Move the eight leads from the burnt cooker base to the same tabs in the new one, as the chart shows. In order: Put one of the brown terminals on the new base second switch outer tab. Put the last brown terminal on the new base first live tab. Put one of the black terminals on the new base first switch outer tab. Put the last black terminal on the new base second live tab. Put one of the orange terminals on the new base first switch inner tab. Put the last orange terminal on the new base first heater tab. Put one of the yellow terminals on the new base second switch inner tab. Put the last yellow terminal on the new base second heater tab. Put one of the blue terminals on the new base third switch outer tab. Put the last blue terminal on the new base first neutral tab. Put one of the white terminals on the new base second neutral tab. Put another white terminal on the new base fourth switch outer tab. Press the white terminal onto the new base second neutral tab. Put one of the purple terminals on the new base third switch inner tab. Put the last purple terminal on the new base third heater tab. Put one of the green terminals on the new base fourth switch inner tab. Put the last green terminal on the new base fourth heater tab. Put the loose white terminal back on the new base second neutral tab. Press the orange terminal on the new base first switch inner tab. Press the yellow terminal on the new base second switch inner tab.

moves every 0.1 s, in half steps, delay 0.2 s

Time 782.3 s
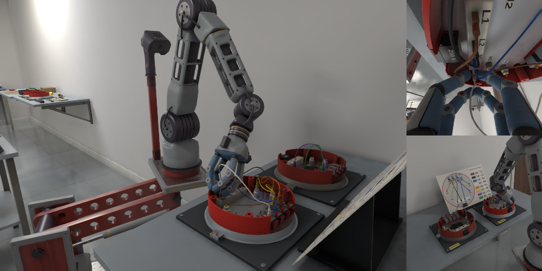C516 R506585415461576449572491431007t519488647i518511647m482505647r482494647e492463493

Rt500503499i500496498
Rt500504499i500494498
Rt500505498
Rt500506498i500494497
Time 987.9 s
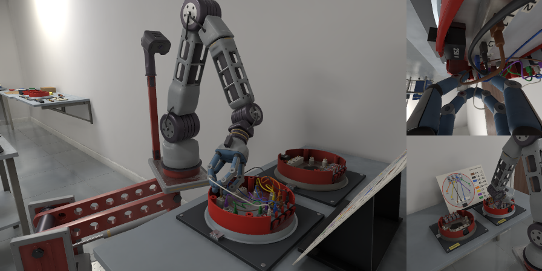C516 R507583414459560431583494445016t518484647i518516646m482504646r482495646e497465492

hold
hold
hold
Rt500508500i500492500
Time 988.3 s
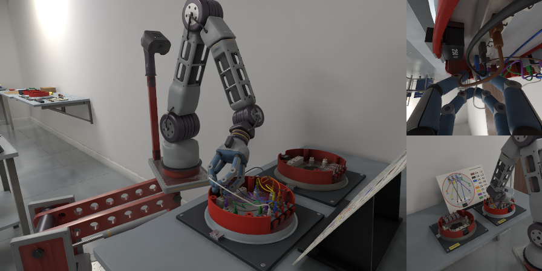C516 R507583414459559431583493445016t518484647i518516646m482504646r482495646e498465492

hold
Rt500507500
hold
Rt500503499i500495499
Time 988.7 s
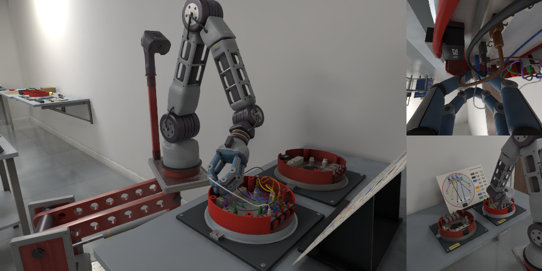C516 R507583414459559431583493445004t518490647i518510647m482504646r482495646e498465492

Rt500505498i500493498
Rt500506498i500491498
Rt500507498i500490497
Rt500507498i500489496
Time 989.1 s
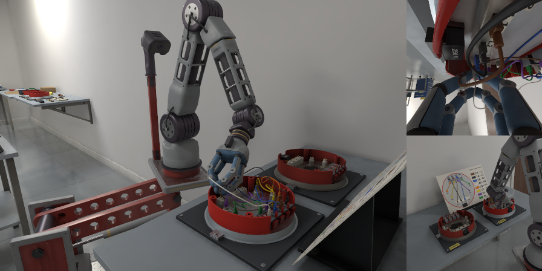C516 R507583414459559431583493445002t518491647i518510647m482504646r482495646e498465492

Rt500508497i500488494
hold
hold
Rt500507497i500489496m500480489r500520489
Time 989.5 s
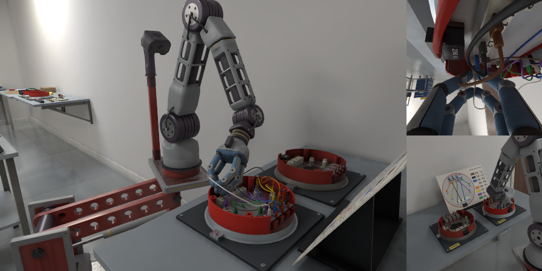C516 R507583414459559431583493445001t518492647i518509647m482504646r482495646e498465492

Rt500513494i500481491m500483492r500517492
Rt500518490i500474486m500476486r500524486
Rt500518491r500524486
hold
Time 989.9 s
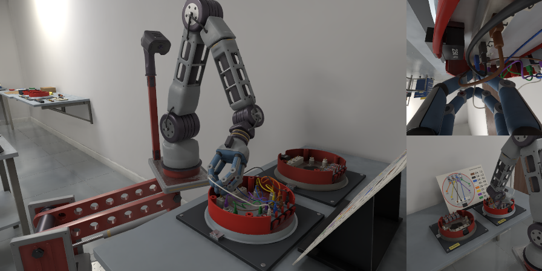C516 R507583414459559431583493445000t518493647i518509647m482505647r482494647e498465492

hold
R495498497502510502500
R493496493505520503500
R490498492507526503500
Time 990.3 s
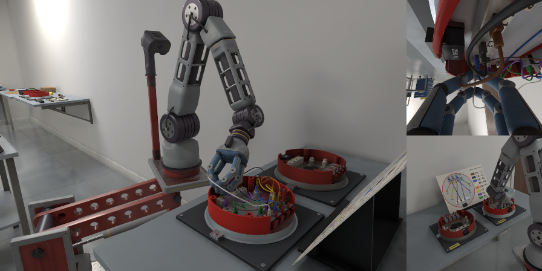C516 R506583414456559432581494442000t518493647i518509647m482505647r482495647e498465492

R490500490507526503500
R492506491504520501500
R495510495502514502500
R497512496
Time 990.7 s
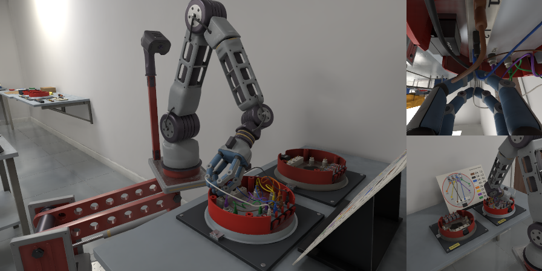C516 R504583413444561444570498429000t518493647i518509647m482505647r482495647e501467487

R498512498
hold
hold
hold
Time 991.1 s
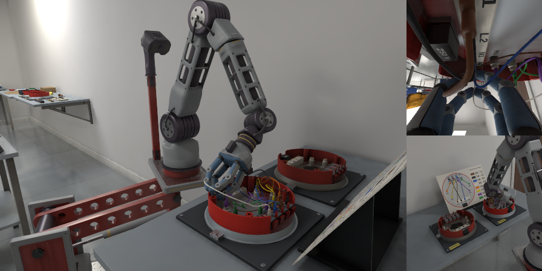C516 R503585412442561446568499427000t518493647i518509647m482505647r482495647e503468485

R502502502
hold
R503502504
R505500503502500498500
R505500503
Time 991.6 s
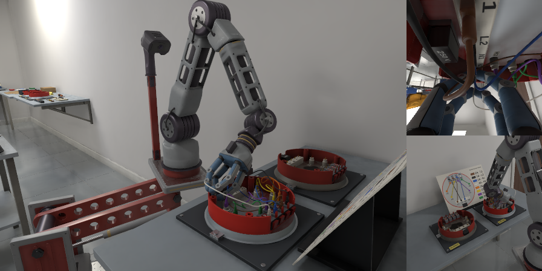C516 R504585413442561446568499427000t518493647i518509647m482505647r482495647e503469485

R502500502502500498500
hold
hold
hold
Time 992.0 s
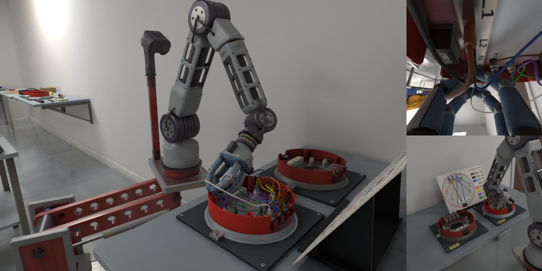C516 R504585413443562446568499427000t518493647i518509647m482505647r482495647e503468485

R502500502502500500500
R502500502504500497500
R502500502503500495500
hold
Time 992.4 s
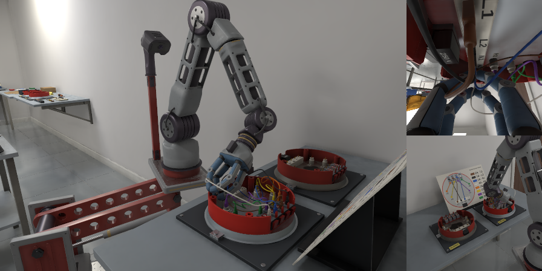C516 R505585413443563447568499427000t518493647i518509647m482505647r482495647e502468486

R500500502502500498500
hold
hold
hold
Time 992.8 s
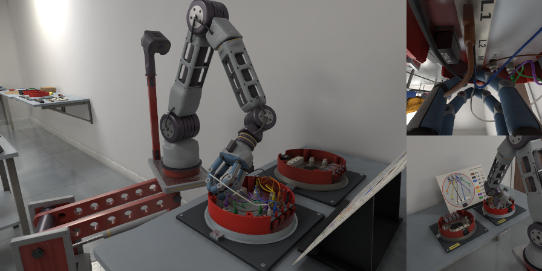C516 R505585414445565448568498427000t518493647i518509647m482505647r482495647e501467486

hold
R502498500502500498500
R502498502503500495500
R502500502505500495500
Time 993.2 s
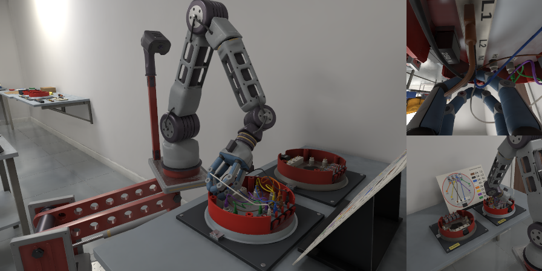C516 R505586414445565448568499427000t518493647i518509647m482505647r482495647e501467487

R502500502505500495500
hold
hold
hold
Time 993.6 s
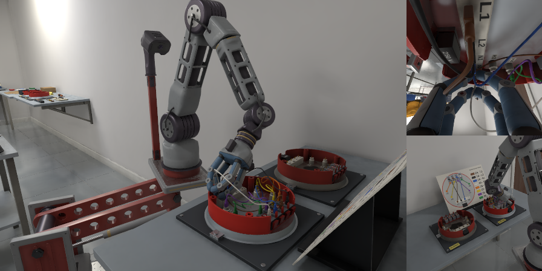C516 R505585414447569450568498427000t518493647i518509647m482505647r482495647e500467487

hold
R502500502
hold
hold
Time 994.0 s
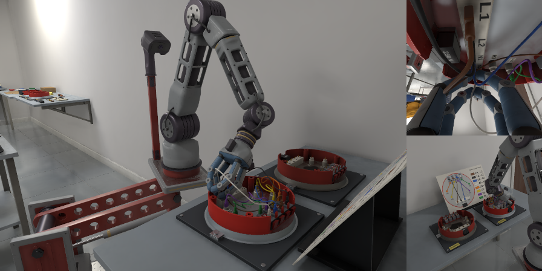C516 R505585414447569450568499427000t518493647i518509647m482505647r482495647e500467487

R500500500
R498498500
R498494500
R500490500
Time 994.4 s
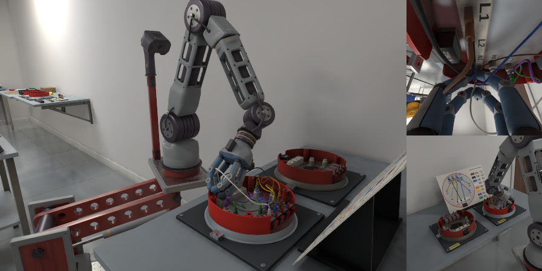C516 R505585414447569450568499427000t518493647i518509647m482505647r482495647e499467487

R502490502
R503492504
R505496503
R505498505
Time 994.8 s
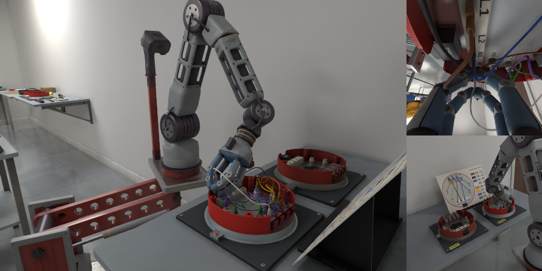C516 R505584414447569450568499427000t518493647i518509647m482505647r482495647e498466489

R505500505
R505500505
hold
hold
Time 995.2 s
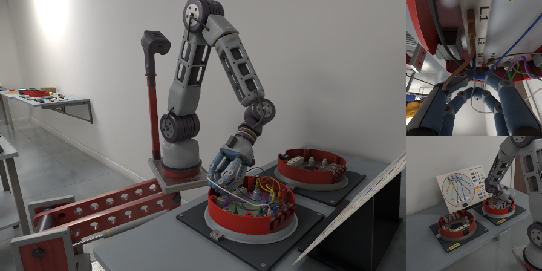C516 R506583415447569450568499427000t518493647i518509647m482505647r482495647e499466489

hold
R495500497
R492500491
R490500490
R488502490
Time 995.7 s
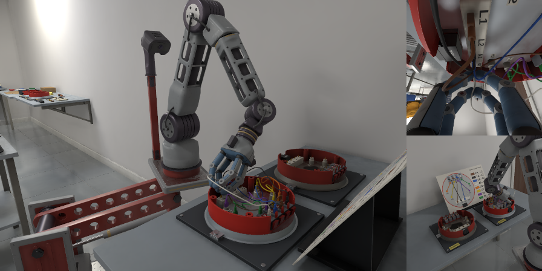C516 R506583415447569450568499427000t518493647i518509647m482505647r482495647e499466489

R490506492
R495510495
R498508498
R500506502
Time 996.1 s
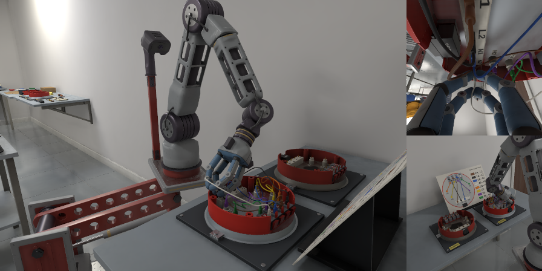C516 R504584413447569450568499427000t518493647i518509647m482505647r482495647e498466488

R505504503
R507502503
R505500503
R505500505
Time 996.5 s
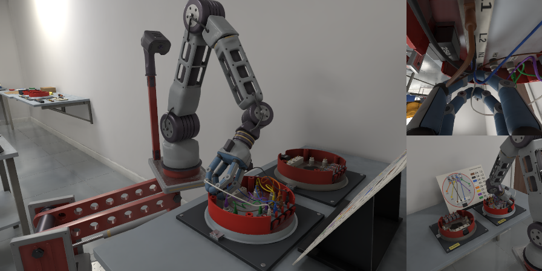C516 R504585413447569450568499427000t518493647i518509647m482505647r482495647e499467487

R505500505
R505502503
hold
R502500502
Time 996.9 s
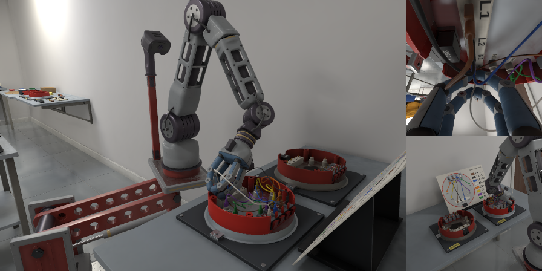C516 R505585414447569450568498427000t518493647i518509647m482505647r482495647e500467487

hold
hold
hold
Rt500527483i500461473m500463472r500537473
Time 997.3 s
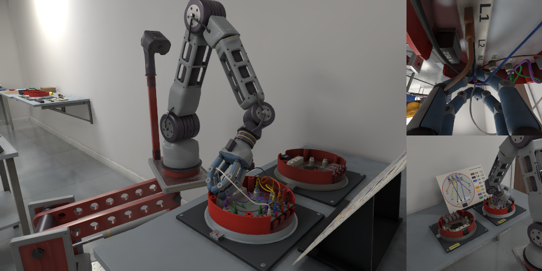C516 R505585414447569450568499427000t518493647i518509647m482505647r482495647e500467487

Rt500538470i500448452m500450451r500550452
Rt500540466i500446446m500448445r500552446
Rt501540467
hold
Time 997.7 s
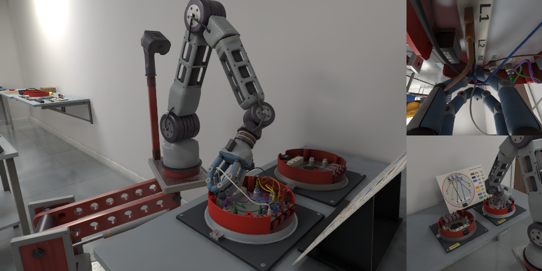C516 R505585414447569450568499427000t518494646i518509647m482504646r482495646e500467487

hold
R500500500
R498498498
R500494498
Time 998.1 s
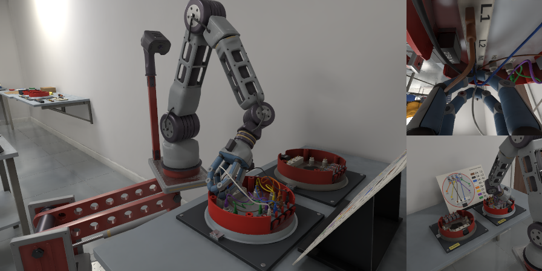C516 R505585414447569450568499427000t518495645i518509647m482504646r482495646e500467487

R502490500
R502490502
R503492504
R505496505
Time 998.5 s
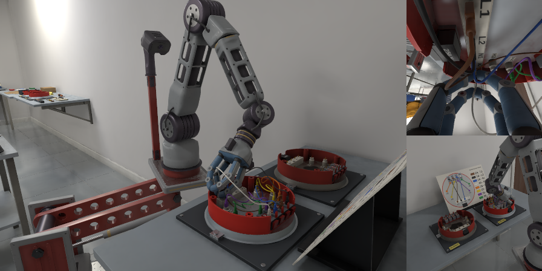C516 R505584414447569450568499427000t519495645i518509647m482504646r482495646e499466488

R505498505
R505500505
R505500505
hold
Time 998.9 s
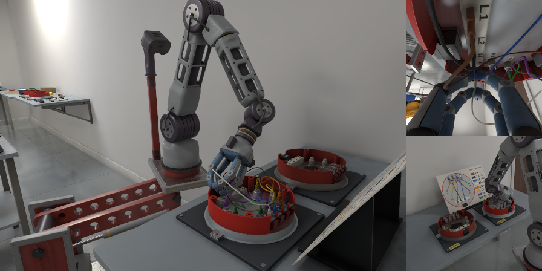C516 R506583415447569450568498427000t519495645i518509647m482504646r482495646e499466489

hold
hold
R500500502497500505500
R500500502493500507500
